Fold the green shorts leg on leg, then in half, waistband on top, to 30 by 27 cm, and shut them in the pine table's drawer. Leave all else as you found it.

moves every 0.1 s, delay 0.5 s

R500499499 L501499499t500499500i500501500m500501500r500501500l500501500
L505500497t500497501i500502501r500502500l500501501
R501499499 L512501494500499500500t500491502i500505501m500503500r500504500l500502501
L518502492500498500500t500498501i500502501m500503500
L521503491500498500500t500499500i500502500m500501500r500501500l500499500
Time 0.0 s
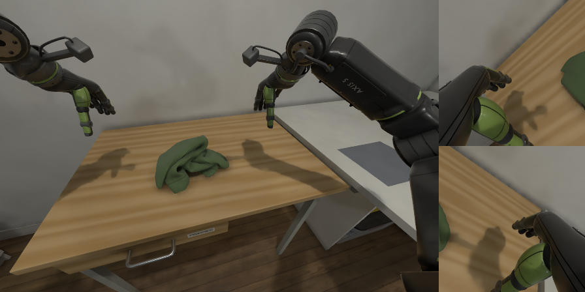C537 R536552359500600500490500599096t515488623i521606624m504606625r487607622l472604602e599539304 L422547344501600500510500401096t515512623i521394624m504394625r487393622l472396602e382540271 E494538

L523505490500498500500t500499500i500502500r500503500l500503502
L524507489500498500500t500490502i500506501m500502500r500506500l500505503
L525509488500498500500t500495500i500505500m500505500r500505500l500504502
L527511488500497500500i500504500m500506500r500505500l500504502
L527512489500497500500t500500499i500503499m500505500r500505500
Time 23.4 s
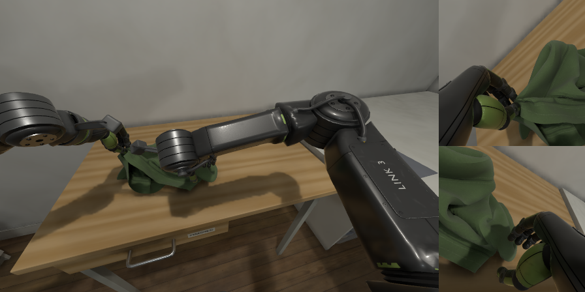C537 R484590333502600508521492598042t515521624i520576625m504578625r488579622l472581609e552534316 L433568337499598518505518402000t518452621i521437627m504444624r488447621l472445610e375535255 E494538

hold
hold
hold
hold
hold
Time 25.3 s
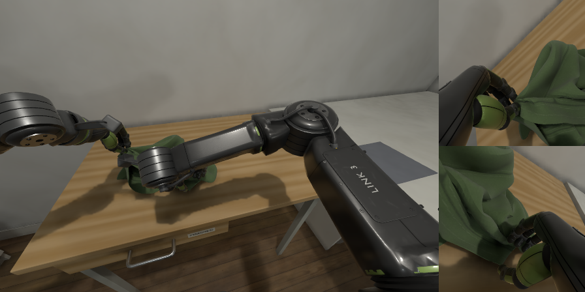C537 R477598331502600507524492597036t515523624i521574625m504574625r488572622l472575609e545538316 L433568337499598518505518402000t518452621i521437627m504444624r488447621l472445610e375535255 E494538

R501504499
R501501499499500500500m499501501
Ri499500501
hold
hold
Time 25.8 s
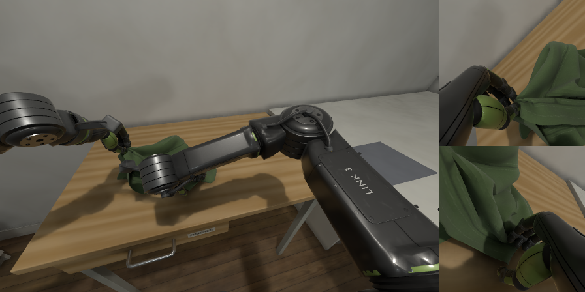C537 R477601331502600508524492597041t515519624i521575625m504575625r488576622l472577609e544540317 L433568337499598518505518402000t518452621i521437627m504444624r488447621l472445610e375535255 E494538

Ri500501500
hold
hold
hold
Rm501500499
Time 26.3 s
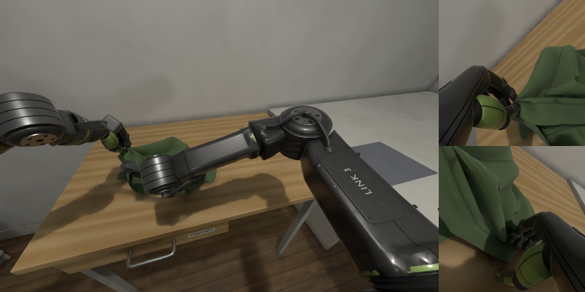C537 R477602331502600507524493597041t515519624i520574626m503575626r488576622l472577609e544541317 L433568337499598518505518402000t518452621i521437627m504444624r488447621l472445610e375535255 E494538

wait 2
Ri501502500
R501500499t500502500i501499500m500499500r500498500l500498500
R501499499502500500500t500504500i500498500m500500501r500494500l500494500
R501499499504500500500t500501500i500499500r500497500l500498500
R501498500504500499500t500503500i500497500m500496500r500497500l500498500
Rt500507499i500496499m500498499r500497500l500497500
R501499500502500500500t499500500i500499500m500499500r500499500l500498500
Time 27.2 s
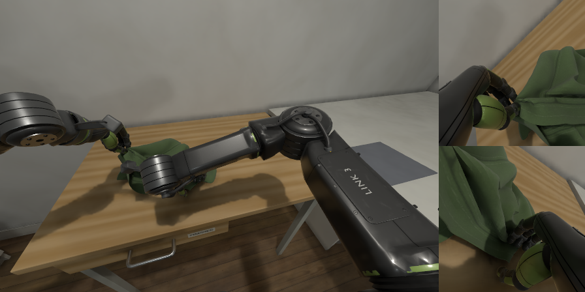C537 R477602331502600507524493597041t515519624i521575625m504575625r488576622l472577609e544541317 L433568337499598518505518402000t518452621i521437627m504444624r488447621l472445610e375535255 E494538

R501500500502500500500t500499500i500499500r500496500l500496500
R501499500502500500500t501508499i500495500m500497500
R501499501502500500500t502519496i499490498m500494499l500497500
R501499500502500499500t500499500i500499500m500499500
R501499500502500499500t499499502i500497501m500496501r500495500l501495500
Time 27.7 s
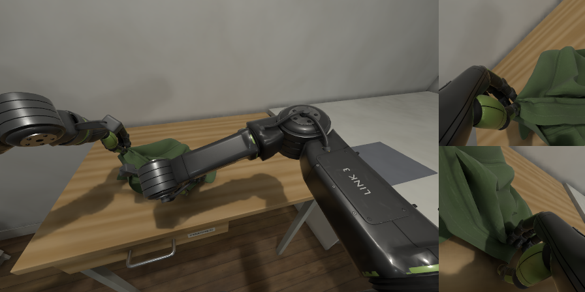C537 R477602331503599512524488596032t515525624i521570625m504572625r488570622l472572609e543540316 L433568337499598518505518402000t518452621i521437627m504444624r488447621l472445610e375535255 E494538

R501499500503500500500t499496503
R501499500504500500500t499501501i500496500m500494500r500495500l500495500
R501499500504500499500t500505500i500495500m500494500r500496500l500496500
R501499500504500499500t500506500i500494500m500494500r500495500l500495500e496506500
R501500500m500495500e499508501
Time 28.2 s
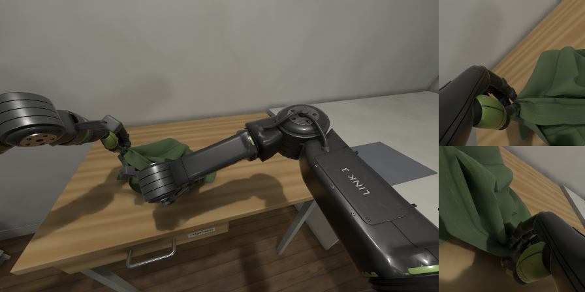C537 R477602332504599515524484596020t516532623i521565624m504569625r488567622l472568609e542540316 L433568337499598518505518402000t518452621i521437627m504444624r488447621l472445610e375535255 E494538

R502500500t500503499i500498499m500499499r500495500l500495500e500506501
R502499501t501515495i500492497m500495498r500495500l500495500e499501500
Rt502525489i499486495m500492497r500495500l500495500
R501500500t503528487i499485494m500491497
hold
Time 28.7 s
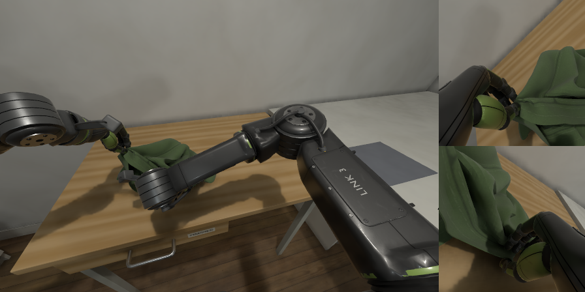C537 R477602332505597522524478595011t515534625i521559626m504561626r488559622l472561609e541541316 L433568337499598518505518402000t518452621i521437627m504444624r488447621l472445610e375535255 E494538

Ri499486494
Ri499485494m500495498r500499500l500499500
Rm500494498
Rt503523489
Ri498484493
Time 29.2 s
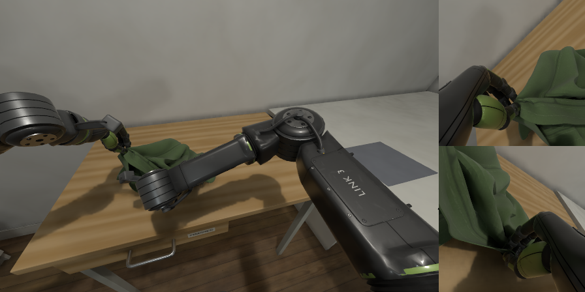C537 R478602333505597522524478595000t516543622i521555625m504555624r488552622l472554609e541541316 L433568337499598518505518402000t518452621i521437627m504444624r488447621l472445610e375535255 E494538

Rm501494497r500499500l500499500
R502494500501499500500t503523488m501493497 L502497500
R503488500501497500500 L503496501
R504483501501496500500 L504495502501500500500
R505481502502495500500 L505495502
R506478502503494499500 L505495502501500500500
R507477502502494499500 L505494503502500500500
R508476503502494500500 L505493503
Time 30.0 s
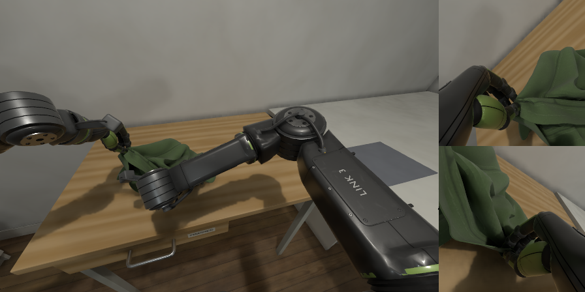C537 R478601333505597523522477595000t516545622i524554625m505555624r488550622l472552609e542541316 L433568337499598518505518402000t518452621i521437627m504444624r488447621l472445610e376535255 E494538

R509475504503495500500i496484493 L506493503502500500500
R510474505503495500500 L507493504502500500500
R511474506503496500500 L506493504502500500500e504493503
R512473507503497500500r500499500 L506493504502500501500
R513473508503496500500 L507492504502500501500
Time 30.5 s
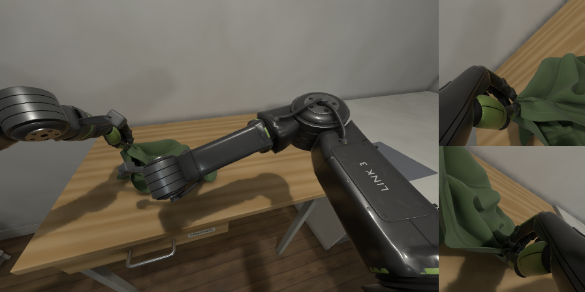C537 R481589335503596527512473596000t516545622i524554625m505554624r488550622l472552609e550532315 L435566339500598520505520402000t518452621i521437627m504444624r488447621l472445610e377533258 E494538

R514473509503496500500 L507492505502500500500
R515474510503496501500 L507492505503500500500
R515474510503496501500 L506493504
R516475510503496500500 L506493504502500500500
R516476511503497500500l500499500 L506493504502500500500
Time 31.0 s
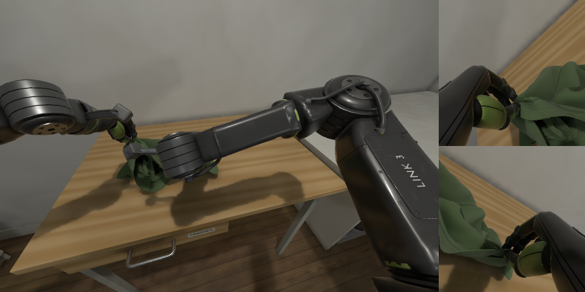C537 R486575339501595532504468595000t516545622i523554625m505554624r488550622l472552609e560525313 L438562342499597524505524403000t518452621i521437627m504444624r488447621l472445610e379530260 E494538

R516478511503497500500 L507493504502500500500
R516480511503497500500 L506493503502500500500
R516481511503497500500 L505494503502500500500
R515483510503497500500 L505494503
R514485509502497500500 L505495503502500500500
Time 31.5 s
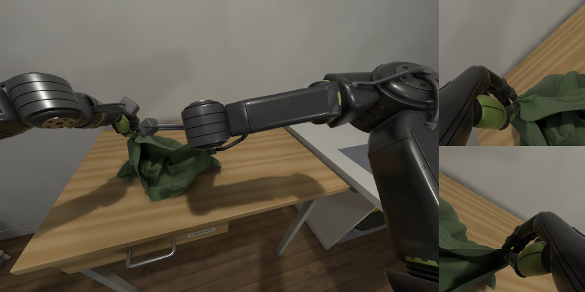C537 R494562345498593537498463593000t516545622i523554625m505554624r488549622l472552609e572520309 L441559345499596527505527404000t518452621i521437627m504444624r488447621l472445610e381528263 E494538

R513487509502498500500 L504495502
R511488508502498501500 L503496501
R507492504 L502497501
R504496501
hold
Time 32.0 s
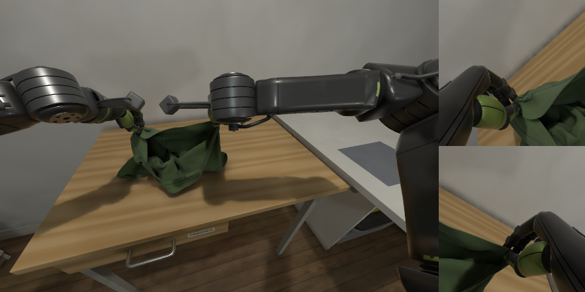C537 R501553351497591541492459591000t516545622i523554625m505554624r488549622l472551609e582519306 L443556347499595530505530405000t518452621i521437627m504444624r488447621l472445610e382527265 E494538

hold
hold
hold
hold
hold
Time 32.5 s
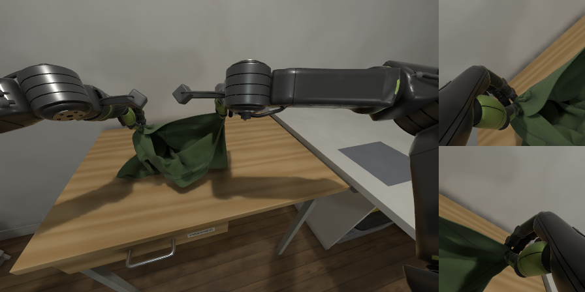C537 R504550354495591542491458590000t516545622i523554625m505554624r488549622l472551609e586520304 L444556348499595531505531405000t518452621i521437627m504444624r488447621l472445610e383527266 E494538

hold
hold
Lt500487494i500518494m500504499r500499500l500499500
Lt498502500i500509497m500499500r500495500l500495500
Lt497513503i500503499m500496501r500493500
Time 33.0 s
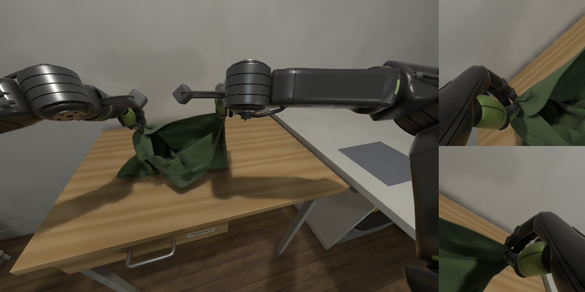C537 R504550354495591542491458590000t516545622i523554625m505554624r488549622l472551609e586520304 L444556348499595531505531405000t518452621i521437627m504444624r488447621l472445610e383527266 E494538

Lt497515503m500495501r500494500l500494500
Lt497513502i500501499
Lt498509501
Lt499502500r500499500
R500498499 Lt500501500i500496500m500497500r500496500l500496500
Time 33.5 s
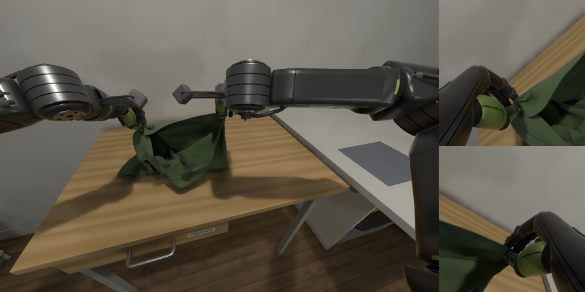C537 R504550354495591542491458590000t516545622i523554625m505554624r488549622l472551609e586520304 L444556348499595531505531405001t517457622i521439626m504443624r488443621l472441610e383527266 E494538

R500494500501500500500
R500490500 Lt501502500i500496500m500496500r500496500l500496500
R500486500502500500500 L498497498500500498500m500498500
R500484501503500500500 L495495497500500496500t500503500i500497500m500497500r500497500l500497500
R500483501503500500500 L492494497500500495500t500502500
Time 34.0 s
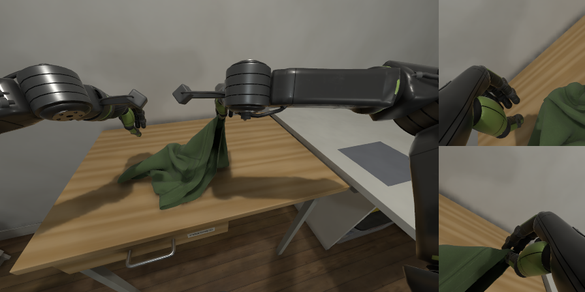C537 R504550354495591542491458590000t516545622i523554625m505554624r488549622l472551609e586520304 L444556348499595531505531405015t514470624i521439625m504439625r487439621l472437610e383527266 E494538

R500483502503500500500 L491495497500501494500t500504500i500496500m500496500r500496500l500496500
R500481502503500501500 L490495497500501493500
R500479502504500501500 L490494497499500493500t500505500i500495500m500495500r500495500l501495500
R500478502504500501500 L490494497499500492500r500497500
R500478502504500501500 L490494497499500491500t500505500i500495500m500495500r500495500l500495500
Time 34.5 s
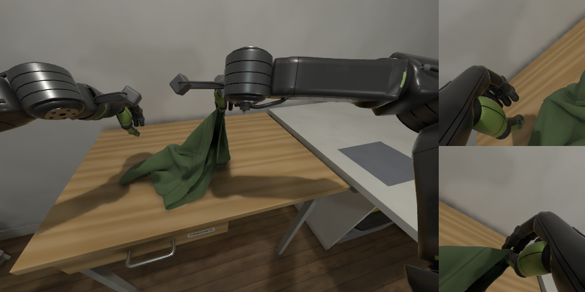C537 R504543355495589545491454588000t516545622i523554625m505554624r488549622l472551609e585517303 L442554347504595531507530405023t515472624i521434625m504434625r487433621l472432610e381528263 E494538

R500477502504500500500 L490495497499500491500
R500476502504500500500 L490495497499500490500t500505500i500495500m500495500r500495500l500495500
R500475502504499501500 L490496498499500490500t500504500
R500474503505499501500 L491498498499500490500t500504500i500496500m500497500r500497500l500496500
R500474503505500501500 L492499498499501490500m500498500r500498500
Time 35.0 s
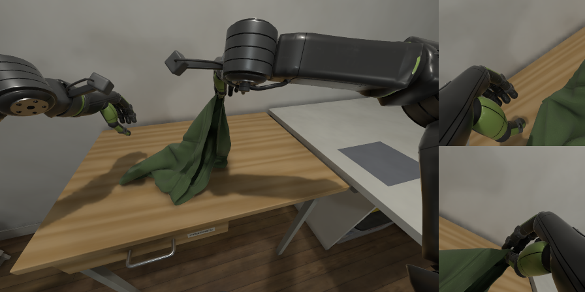C537 R503533357494586551491449585000t516545622i523554625m505554624r488549622l472551609e584514302 L437552346518594529510528404035t515478624i521428625m504428625r487428621l473426610e376532257 E494538

R500475503505500501500 L491499499499501489500t500503500i500498500m500498500r500498500l500498500
R500474502505500501500 L492500499499501489500
R500474502504500501500 L492501499498501489500i500498500m500498500r500498500l500498500
R500474503504500500500 L493501498498501489500
R500474503505500500500 L493501499498501489500t501502500i500498500m500498500r500498500l500498500
